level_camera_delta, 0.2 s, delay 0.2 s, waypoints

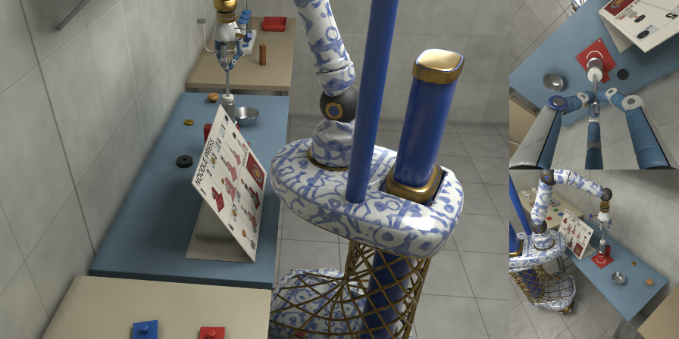R -93 584 1421, -1 100 1, -94 -1 -33, 6, tips 0 -8 146, 10 6 146, -11 6 146. Base. Camera 928, 0 58 82, 100 1 0

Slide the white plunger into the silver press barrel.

R500560500498500498494t500513492i481490488m519490489 B500500500
